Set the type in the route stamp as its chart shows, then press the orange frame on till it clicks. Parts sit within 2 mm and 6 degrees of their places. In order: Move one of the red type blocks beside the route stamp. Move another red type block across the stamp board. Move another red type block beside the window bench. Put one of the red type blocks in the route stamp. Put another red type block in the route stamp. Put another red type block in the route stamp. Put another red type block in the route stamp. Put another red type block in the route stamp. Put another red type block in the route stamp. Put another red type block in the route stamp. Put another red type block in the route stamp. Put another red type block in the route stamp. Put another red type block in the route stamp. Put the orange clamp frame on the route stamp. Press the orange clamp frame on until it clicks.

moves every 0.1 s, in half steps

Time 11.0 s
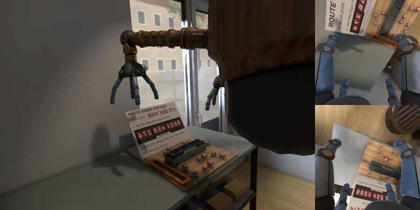C511 R591553480500600500403500475195t500390679i609500679m500609679r391500679e683495430 L469530452500600500597500525196t500610679i610500679m500390679r390500679e557476398

R500498497 L500498497
R500494497 L498496496
R498486496e493492502 L498486496e492492504
R498472496e492476504 L498472496e492478504
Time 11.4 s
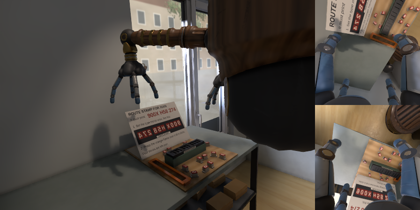C511 R591550480500600500403500475195t500390679i609500679m500609679r391500679e683494430 L469527452500600500597500525196t500610679i610500679m500390679r390500679e557475398

R498460496e492464504 L498460496e492466504
R498452496e492458504 L501454496e490460503
R500442497e490456503 L500444497e489456501
R500444497e490458503 L500446497e488460503
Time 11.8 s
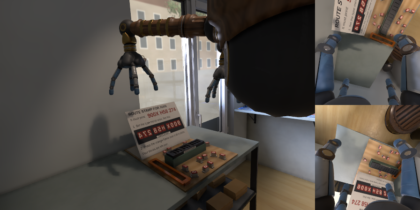C511 R591539480500600500403500475195t500390679i609500679m500609679r391500679e683485430 L469517452500600500597500525196t500610679i610500679m500390679r390500679e557465398

R500452497e490462503 L498452496e489464504
R497460498e492464504 L497462498e492466504
R497458498e492462504 L497460498e490464503
R500458497e493462502 L498460496e490466503
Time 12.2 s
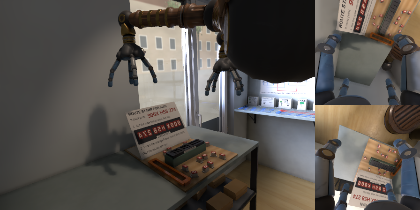C511 R591530480500600500403500475195t500390679i609500679m500609679r391500679e683475430 L469508452500600500597500525196t500610679i610500679m500390679r390500679e557456398

R500462497e493466502 L498462496e492468504
R500460497e492464504 L500460497e492466504
R498456496e492462504 L500456497e492462504
R498454496e492460504 L500454497e490462503
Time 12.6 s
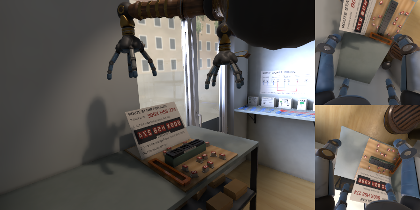C511 R591522480500600500403500475195t500390679i609500679m500609679r391500679e683466430 L469499452500600500597500525196t500610679i610500679m500390679r390500679e557447398

R498456496e492462504 L498456496e490464503
R500458497e492464504 L498460496e492466504
R500464497e492466504 L498466496e492466504
R498474496e493474502 L498476496e494474505
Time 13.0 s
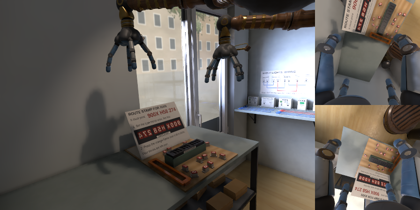C511 R591514480500600500403500475195t500390679i609500679m500609679r391500679e683457430 L469491452500600500597500525196t500610679i610500679m500390679r390500679e557438398

R498488496
L500496497
L500498497
hold
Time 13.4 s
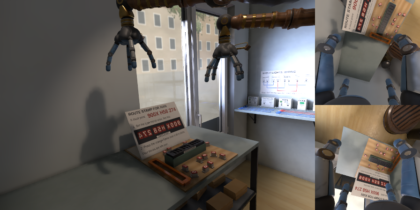C511 R591513480500600500403500475195t500390679i609500679m500609679r391500679e683456430 L469490452500600500597500525196t500610679i610500679m500390679r390500679e557436398

hold
R509516482500506500500t500502500i498500500m500498500r502500500
R518538466500514500500t500508500i492500500m500492500r508500500
R531562453500522500500t500512500i488500500m500488500r512500500
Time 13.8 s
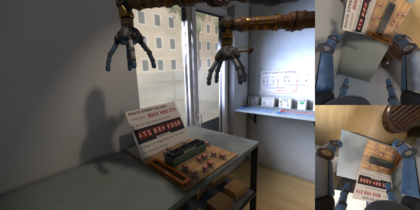C511 R594519476500600500402500482187t500396679i603500679m500603679r397500679e686458430 L469490452500600500597500525196t500610679i610500679m500390679r390500679e557436398

R539576442500528500500t500510500i489500500m500489500r511500500e555540484
R542584436500530500500t500507500i489500500m500489500r511500500e557544481
R543584435500528500500t500505500i489500500m500489500r511500500e553548480
R543584435498528499500t500505500i489500500m500489500r511500500e551550479
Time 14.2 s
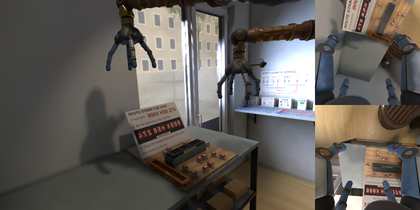C511 R604538462500600501400500504162t500407679i589500679m500589679r411500679e700467425 L469490452500600500597500525196t500610679i610500679m500390679r390500679e557436398

R542584436498530499500t500506500i489500500m500489500r511500500e548548477
R542584436497530500500t500508500i489500500m500489500r511500500e548550474
R540584435497528500500t500509500i489500500m500489500r511500500e544550473
R542582436500528500500t500509500i489500500m500489500r511500500
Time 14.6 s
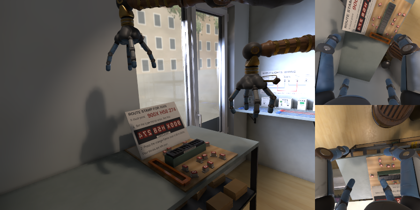C511 R613557449500600500404500526138t500417679i575500679m500575679r425500679e711478419 L469490452500600500597500525196t500610679i610500679m500390679r390500679e557437398

R542584436500530500500t500509500i489500500m500489500r511500500
R540584435500530500500t500509500i488500500m500488500r512500500
R539578439498528499500t500509500i488500500m500488500r512500500
R529562452498520499500t500509500i488500500m500488500r512500500e526538472
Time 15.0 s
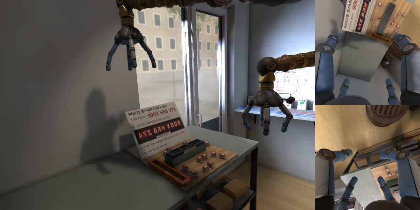C511 R622575436500600500412500547112t500429679i561500679m500561679r439500679e721490410 L469490452500600500597500525196t500610679i610500679m500390679r390500679e557437398

R520542465500514500500t500511500i487500500m500487500r513500500
R510520480500508500500t500512500i487500500m500487500r513500500
Rt500512500i487500500m500487500r513500500
R498498499t500513500i487500500m500487500r513500500
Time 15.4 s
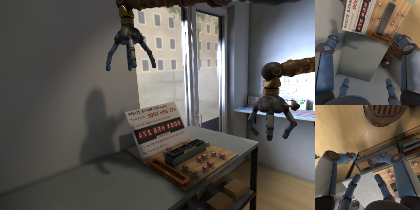C511 R624579433500600500414500551081t500444679i545500679m500545679r455500679e724494407 L469490452500600500597500525196t500610679i610500679m500390679r390500679e557437398

Rt500513499i487500499m500487499r513500499
Rt500513499i486500499m500486499r514500499
Rt500513500i494500500m500494500r506500500
R500496497t500511500i495500500m500495500r505500500
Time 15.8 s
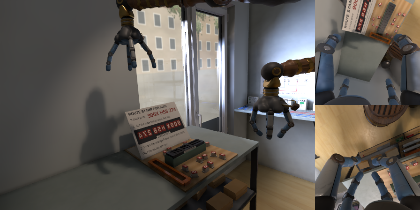C511 R624579433500600500414500551051t500461679i532500679m500532679r468500679e724494407 L469490452500600500597500525196t500610679i610500679m500390679r390500679e557437398

Rt500512500i496500500m500496500r504500500
Rt500503498i492500497m500492497r508500497
R498498496t500511494i478500490m500478490r522500490
Rt500503501i501500501m500501501r500500501
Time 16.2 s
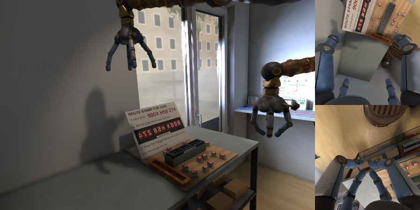C511 R624579433500600500414500551025t500473675i518500674m500518674r482500674e724493407 L469490452500600500597500525196t500610679i610500679m500390679r390500679e557437398

Rt500507498i494500497m500494497r506500497
Rt500513494i485500491m500485491r515500491
Rt500498501i505500502m500505502r495500502 B501500504
Rt500493505i514500507m500514507r486500507 B505501515
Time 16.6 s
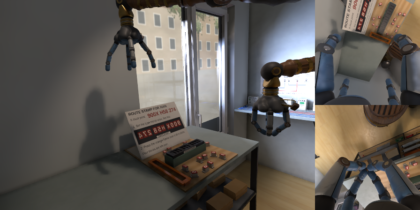C511 R623579433500600500414500550021t500477675i517500674m500517674r483500674e724494408 L468490451500600500597500526196t500610679i610500679m500390679r390500679e556437398

B510501530
Rt500497502i507500503m500507503 B515502545
B519503557
Rr499500500 B522503565
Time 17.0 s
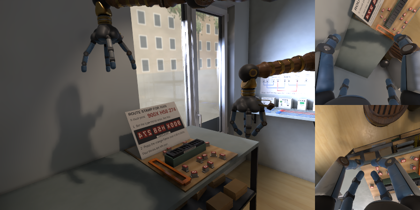C511 R598579442500600500407500537037t500471679i528500679m500528679r472500679e705494428 L442490437500600499592500540196t500610679i610500679m500390679r390500679e540437397

B523503569
B523504569
B521504564
B518503556
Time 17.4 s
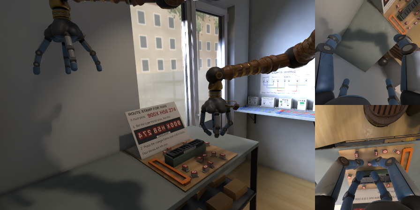C511 R563579447500600500402500518037t500471679i528500679m500528679r471500679e670493456 L411490411500600500582500557196t500610679i610500679m500390679r390500679e515436392

B514502545
B510501531
B505500515
hold
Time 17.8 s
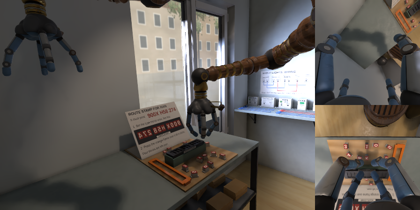C511 R550579447500600500401500510037t500471679i528500679m500528679r471500679e652493466 L401490400500600500577500563196t500610679i610500679m500390679r390500679e504436387

hold
hold
hold
hold
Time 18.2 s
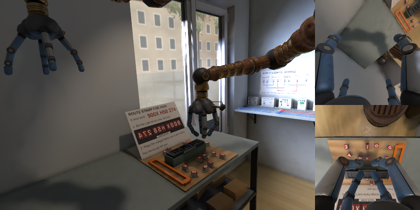C511 R551579447500600500401500510037t500471679i528500679m500528679r471500679e652493466 L402490400500600500577500563196t500610679i610500679m500390679r390500679e504437387

hold
hold
hold
R485498506t500499500i502500500m500502500r499500500
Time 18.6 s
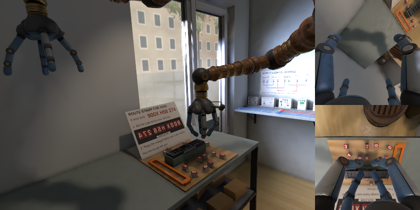C511 R550579447500600500401500510037t500471679i528500679m500528679r471500679e652493466 L402490400500600500577500563196t500610679i610500679m500390679r390500679e504437387

R463500519498498499500t500496500i504500500m500504500r497500500
R438516531r497500500
R423532541497498498500t500498500
R415540545497498498500e410520509
